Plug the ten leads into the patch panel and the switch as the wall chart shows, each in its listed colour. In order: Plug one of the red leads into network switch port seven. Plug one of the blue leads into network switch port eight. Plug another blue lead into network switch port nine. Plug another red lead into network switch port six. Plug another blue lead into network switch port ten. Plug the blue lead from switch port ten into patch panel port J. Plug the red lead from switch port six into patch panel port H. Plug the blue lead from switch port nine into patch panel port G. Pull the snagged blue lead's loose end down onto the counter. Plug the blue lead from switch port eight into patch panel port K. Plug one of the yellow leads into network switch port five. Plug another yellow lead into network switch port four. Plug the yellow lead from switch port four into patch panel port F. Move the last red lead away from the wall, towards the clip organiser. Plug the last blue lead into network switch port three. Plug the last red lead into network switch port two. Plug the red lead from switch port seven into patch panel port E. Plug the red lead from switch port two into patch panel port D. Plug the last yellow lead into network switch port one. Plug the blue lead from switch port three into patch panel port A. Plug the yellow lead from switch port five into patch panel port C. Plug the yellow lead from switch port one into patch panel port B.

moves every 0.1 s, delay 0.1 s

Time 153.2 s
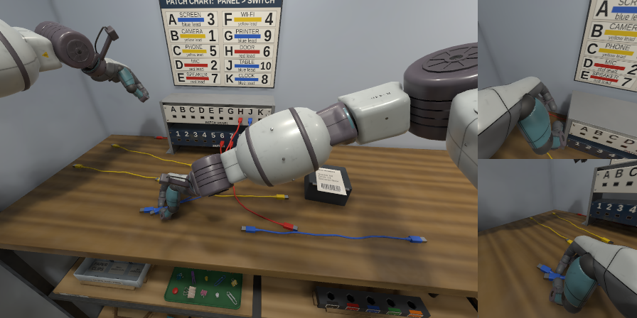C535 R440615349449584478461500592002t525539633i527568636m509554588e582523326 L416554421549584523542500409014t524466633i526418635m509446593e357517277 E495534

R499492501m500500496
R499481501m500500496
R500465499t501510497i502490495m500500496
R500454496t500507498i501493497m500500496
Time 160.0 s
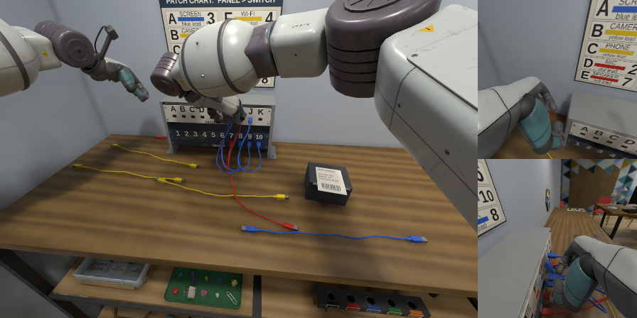C535 R492571409516586548596498472003t523539634i527568638m509555579e544505325 L416554421549584523542500409014t524466633i526418635m509446593e357517277 E495534

R500499504
R500500506
R500500505m500500499
Rt502515494i501485491
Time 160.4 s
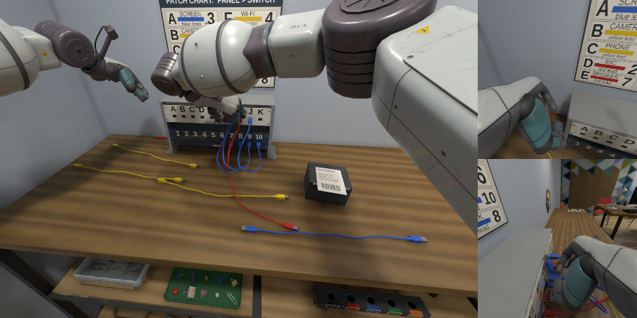C535 R492570410516586549596498472002t523539634i529568637m509555579e543505325 L416554421549584523542500409014t524466633i526418635m509446593e357517277 E495534

Rt503517492i501483489
Rt504519491i503481488
Rt504522489i504479486
Rt505524487i505477484
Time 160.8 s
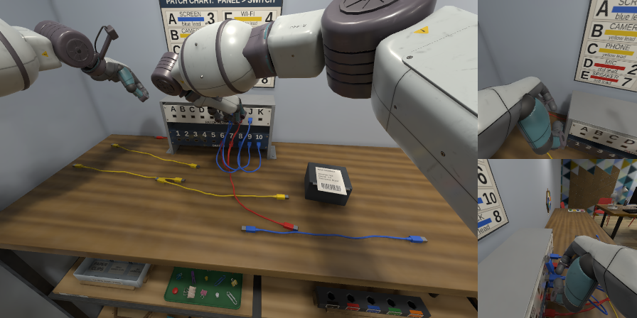C535 R492570410516586549596498472002t523539634i527568637m509555578e543505325 L416554421549584523542500409014t524466633i526418635m509446593e357517277 E495534

Rt504525487
Ri505476483
R501501501501500500500
R500501504
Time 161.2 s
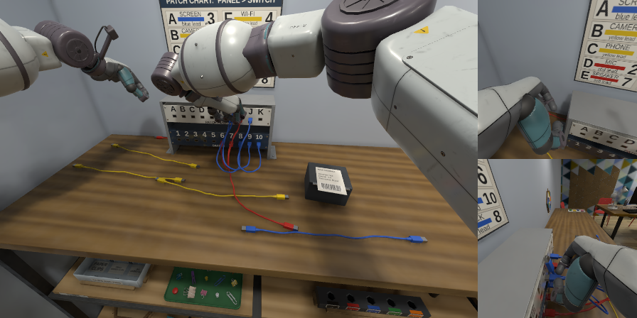C535 R492570410516585549596498473002t523540634i527568637m509555578e543505325 L416554421549584523542500409014t524466633i526418635m509446593e357517277 E495534

R500502506501501499500
R501502509501501499500
R501503510
R501503510
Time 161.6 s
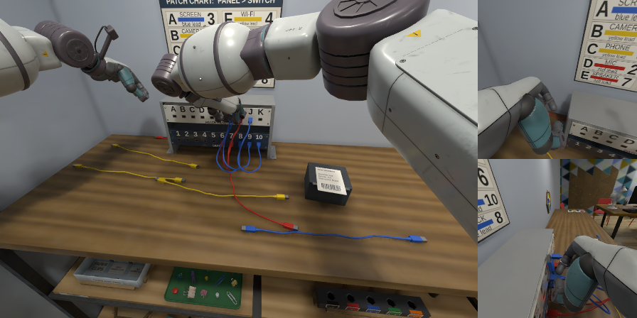C535 R492570412518585550596497472002t521540634i527568637m509555578e542506326 L416554421549584523542500409014t524466633i526418635m509446593e357517278 E495534

R502504511
R502504511
hold
hold
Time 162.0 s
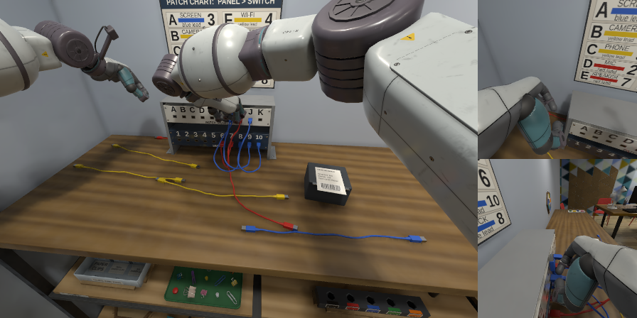C534 R492570414518584550596497471001t520540634i527568637m509555578e540507326 L416554421549584523542500409014t524466633i526418635m509446593e357517278 E495534

hold
hold
R501502503
R500500500t506521489i504481486m500500502
R500499500t505511495i502494493m500499507
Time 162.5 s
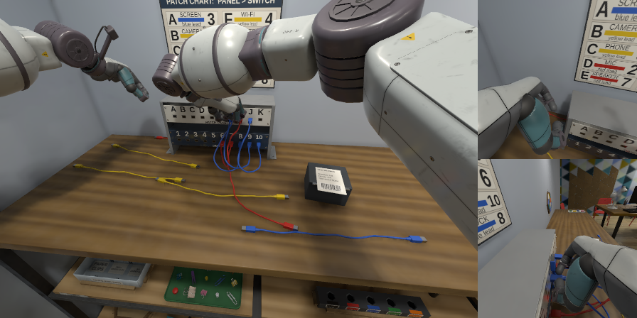C535 R492570414518584551596497472001t520540634i527568637m509555578e541507326 L416554421549584523542500409014t524466633i526418635m509446593e357517278 E495534

R500499500t503501498i499507497m500498510
R500500495501500501500t503498499i498510498m500500507
R500501489501500502500i498509499m500501508
R499503486501499503500t502498500i499507500m500501505
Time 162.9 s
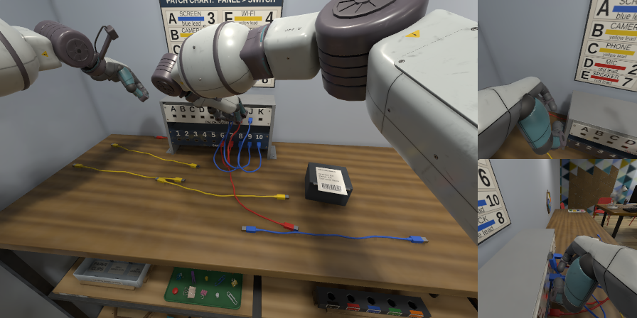C535 R492570412517584551596498472006t524539633i527576635m509554588e542506325 L416554421549584523542500409014t524466633i526418635m509446593e357517277 E495534

R499503486501499503500i500502500
R499503491i500499500
Rt499500500i500498501
hold
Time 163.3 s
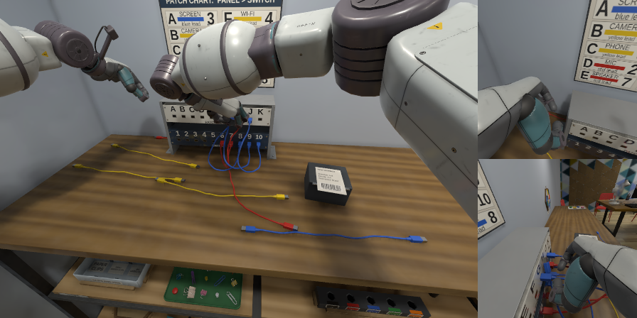C535 R491571408514584553596501473009t525538633i526579635m509555592e546504325 L416554421549584523542500409014t524466633i526418635m509446593e357517277 E495534

R499500500i500499501
hold
hold
R500500499t500498500i499503500
R500500498t500496500i499505500
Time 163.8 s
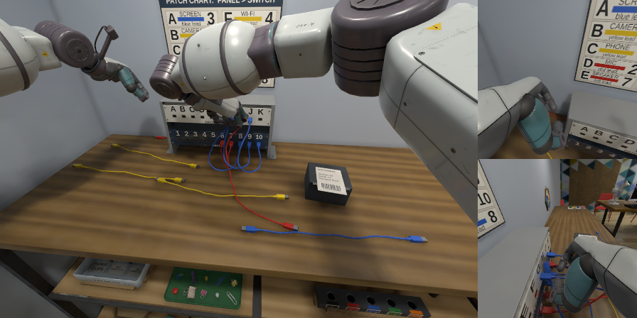C535 R491571408514584552596501472008t524538633i526578636m509555592e546504325 L416554421549584523542500409014t524466633i526418635m509446593e357517277 E495534

Ri499505500
R500499498i499504500
R499495494
R499489488
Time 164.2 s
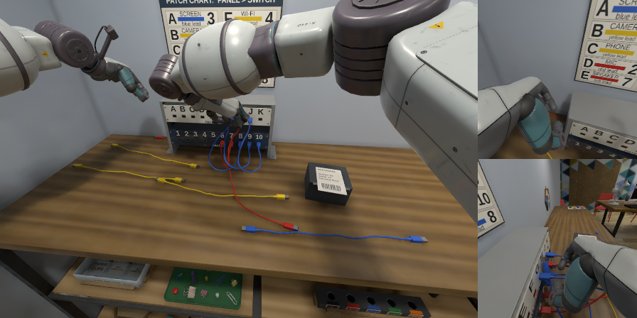C535 R491571407514584552596501473014t524534633i526583636m509555592e546504325 L416554421549584523542500409014t524466633i526418635m509446593e357517277 E495534

R498481480
R499473474500498500500i500499499
R501464476500494500500e519470488
R505458486500489500500i500499500 L501500498
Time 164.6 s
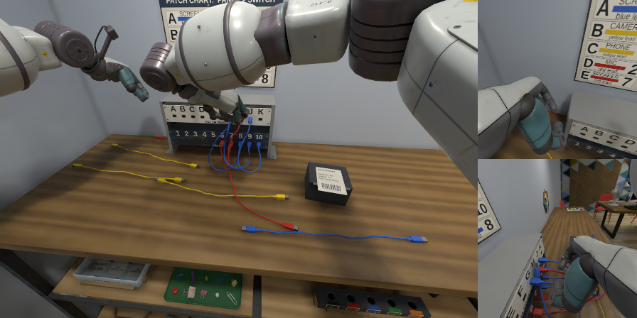C535 R491562398513584553597501475015t524534633i526584635m509555592e550499323 L416554421549584523542500409014t524466633i526418635m509446593e357517277 E495534

R509458508499485500500 L507502492500498500500
R512464529499482500500 L513505484500496500500
R513471545500481500500 L522509475500494500500
R512476550500481500500 L527511468500493500500
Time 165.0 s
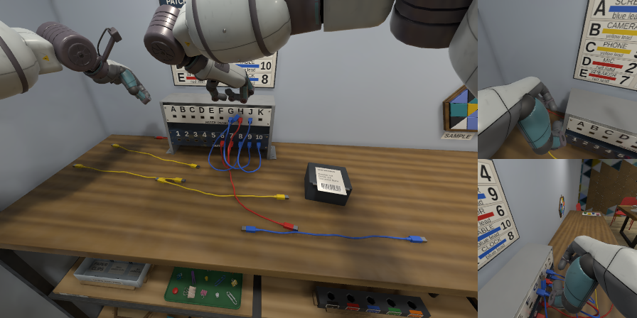C535 R493547404501584554600501496015t524534633i526583635m509555592e559488319 L419556417548584525545500411014t524466633i526418635m509446593e356517276 E495534

R511480549501483499500 L530511463500492500500
R509483544501484500500 L532512463499492500500
R507488535502487500500 L534515467499491500500e502493500
R505492526502491500500 L538517473498491500500
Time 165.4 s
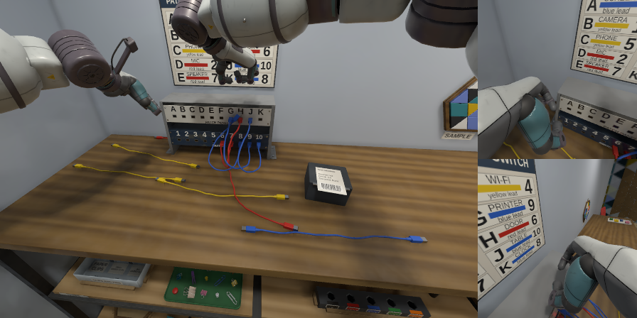C535 R497539422490585552598500519015t524534633i526583635m509555592e564488318 L431560402545584531556501417014t524466633i526418635m509446593e352516271 E495534

R503497514502495500500 L542519482498491500500
L544522491498490500500
L545524500499490500500
L544524506499491501500e534499537
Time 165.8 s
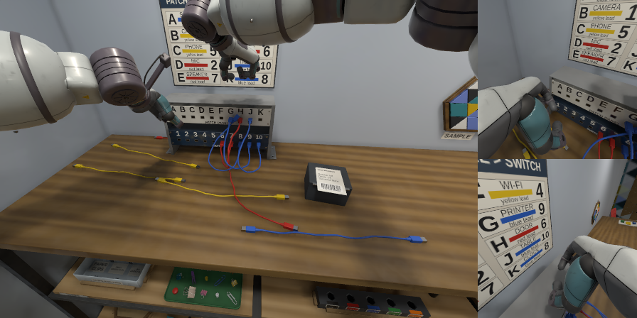C535 R498537427487584553597500525015t524534633i526583635m509555592e566489318 L448568396541584537567500426014t524466633i526418635m509446593e357515277 E495534

R500500501 L543524509499492501500e537499537
L541521509499492500500e538501535
L533518507500493500500e532503528
L524513506500495500500
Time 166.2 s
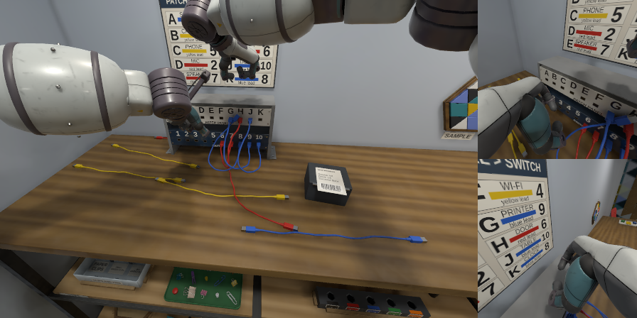C535 R498537427486584553597500525015t524534633i526583635m509555592e566489318 L464577400536584540575500434014t524466633i526418635m509446593e372515292 E495534

L512506504
L505502501500499500500
hold
L500500499
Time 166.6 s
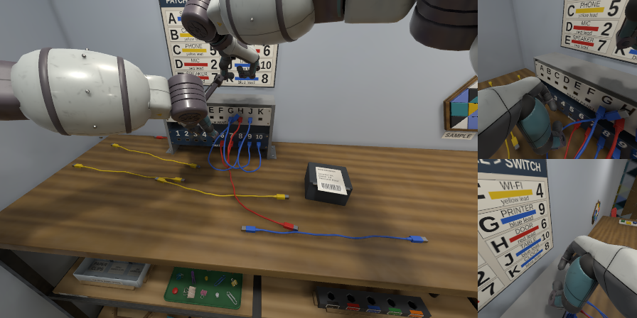C535 R498537427486584553597500525015t524534633i526583635m509555592e566489318 L469579401534584542578500437014t524466633i526418635m509446593e378515297 E495534

hold
hold
hold
L504504503
L508509506e509501507
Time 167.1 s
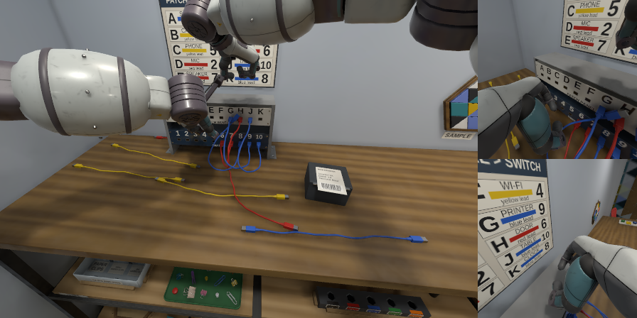C535 R498537427486584553597500525015t524534633i526583635m509555592e566489318 L469579401534584542577500437014t524466633i526418635m509446593e378515297 E495534

L512513508
L512513509
L511516508
L511514509
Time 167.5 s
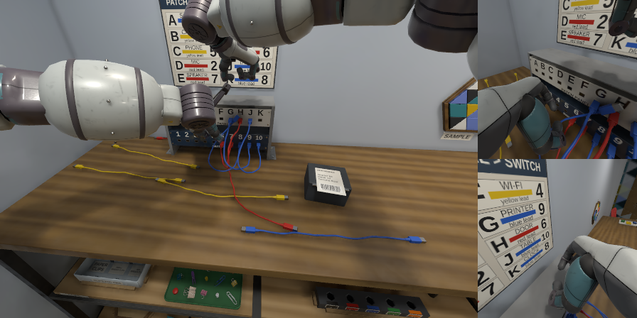C535 R498538427486584553597500525015t524534633i526583635m509555592e566490318 L473585404534584542577500437014t524466633i526418635m509446593e382518301 E495534

L510512509
L509511507
L505507504
hold
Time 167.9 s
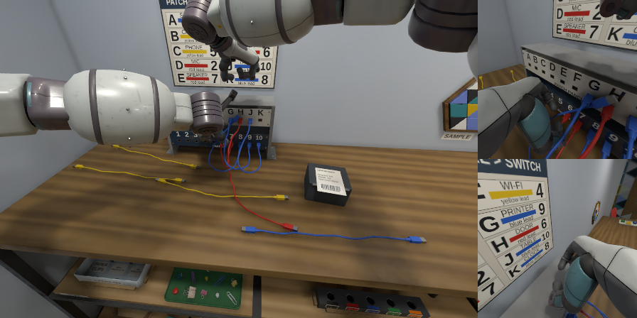C535 R498538427486584553597500525015t524534633i526583635m509555592e566490318 L477590408534584542577500437014t524466633i526418635m509446593e387521304 E495534

hold
L500499500
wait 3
Lt500497500i500504500
Lt500495500i500505500
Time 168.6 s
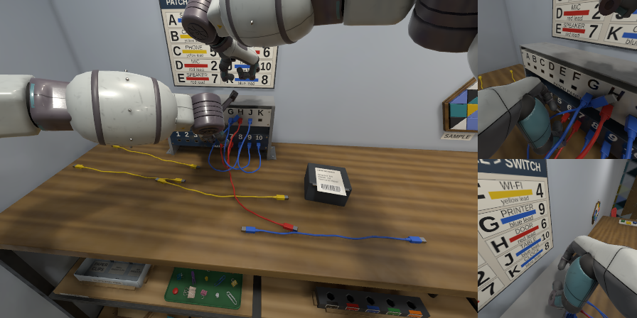C535 R498538427486584553597500525015t524534633i526583635m509555592e566490318 L477590408534584542577500437014t524466633i526418635m509446593e388521305 E495534

Li500505500
Li500505500
Li500505500
Lt500499500i501505500
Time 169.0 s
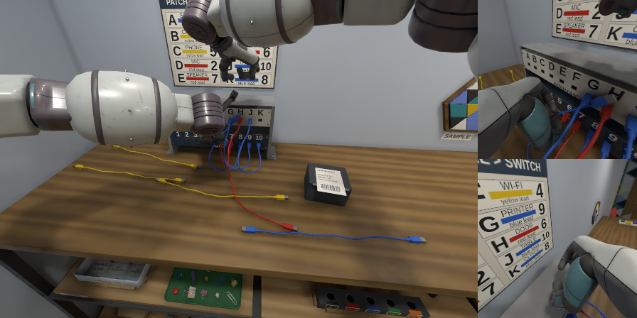C535 R498538427486584553597500525015t524534633i526583635m509555592e566490318 L477590408534584542577500437007t524461633i526423636m509446593e388521305 E495534

Lt500497500i501505500
Lt500496500i501505500
Lt500496500i500505500
Lt500496500i500505500
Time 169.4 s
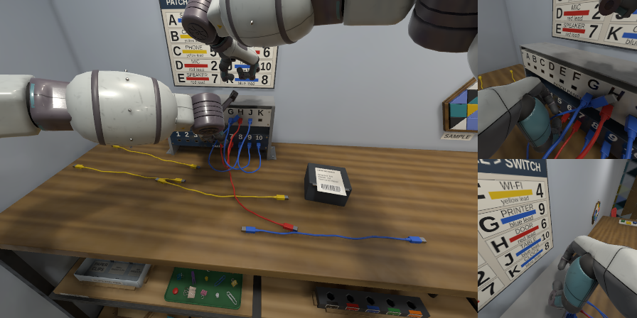C535 R498538427486584553597500525015t524534633i526583635m509555592e566490318 L477590408534584542577500437001t524459633i527430636m509446593e388521305 E495534

Lt500496500i500505499
Lt500496500i501505499
Lt500495500i501505499
hold
